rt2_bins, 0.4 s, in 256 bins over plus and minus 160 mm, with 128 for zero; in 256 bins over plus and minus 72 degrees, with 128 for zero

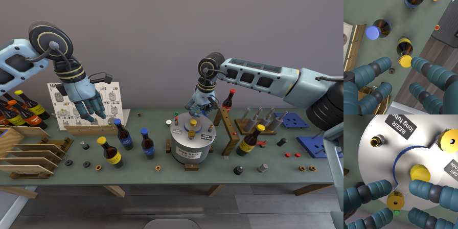R 520 -124 982, 1 1 -100, -40 92 1, 16, tips 18 -16 109, 19 16 109, -19 16 109, -19 -17 109. L 436 261 1072, 0 0 -100, -91 -42 0, 22, tips 19 20 131, 19 -19 131, -19 -19 131, -19 19 131. Base. Head 0 45. Camera 136 0 1368, 70 0 -71, 0 -100 0

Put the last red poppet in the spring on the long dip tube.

0 114 58 126 128 127 166 218 128 128 128 128 128 128 128 128 128 128 128 128 128 128 128 128 128 128 204 128 128 128 128 128 128 128 128 128 128 128 128 128 128 128 128 128
